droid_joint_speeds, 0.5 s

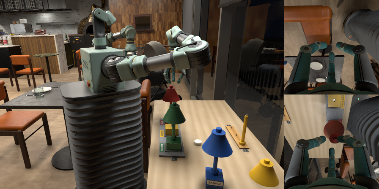R joints 107 51 -80 128 -111 125 96, 357 -215 274, 0 1 -100, -50 86 1, 36, tips 0 -26 146, 23 13 146, -22 13 146. L joints 128 73 -103 120 -117 132 -91, 354 379 288, 0 0 -100, -2 -100 0, 29, tips 0 23 146, 20 -11 146, -19 -11 146. Torso joints 325. Base. Camera -249 -1108 559, 40 86 -32, 90 -43 -3

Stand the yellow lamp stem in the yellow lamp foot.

[0.28, 0.31, -0.52, -0.52, -0.16, 0.00, -2.30, 0.75, 0.000, 0.000, 0.000, 0.000, 0.000, 0.000, 0.000, 0.000, 0.000, 0.00, 0.00, 0.00, 0.00, 0.00, 0.00, 0.00, 0.80, 0.000, 0.000, 0.000, 0.000, 0.000, 0.000, 0.000, 0.000, 0.000, 0.000, 0.000, 0.000, 0.000]
